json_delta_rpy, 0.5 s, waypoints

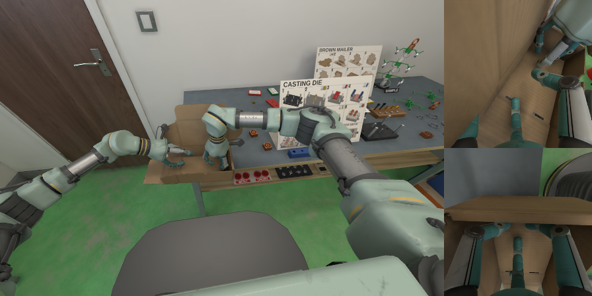R 507 -50 17, 4 0 -100, -84 54 -3, 31, tips 0 -24 147, 21 11 145, -20 11 146. L 544 82 53, 20 -79 -58, -55 -58 61, 63, tips 0 34 147, 32 -17 147, -39 -29 147. Base. Head -8 48. Camera 100 -10 562, 66 -9 -74, -14 -99 0

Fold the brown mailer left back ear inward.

{"right": {"position": {"x": 1.6, "y": -1.3, "z": -10.2}, "rotation": {"roll": -0.1, "pitch": 0.3, "yaw": 0.3}, "grip": 0.24, "thumb": {"thumb_x": 0.0, "thumb_y": -2.0, "thumb_z": 0.0}, "index": {"index_x": 0.1, "index_y": 2.5, "index_z": 2.5}, "middle": {"middle_x": -1.0, "middle_y": 2.0, "middle_z": 1.0}}, "left": {"position": {"x": 0.9, "y": 0.5, "z": 1.0}, "rotation": {"roll": 0.8, "pitch": -0.5, "yaw": -0.2}, "grip": 0.42, "thumb": {"thumb_x": 0.0, "thumb_y": 0.2, "thumb_z": 0.1}, "index": {"index_x": -3.1, "index_y": 3.1, "index_z": -1.1}, "middle": {"middle_x": 3.1, "middle_y": 0.3, "middle_z": 0.4}}, "base": {"forward": 0.3, "left": 0.0, "turn_left": 0.0}}
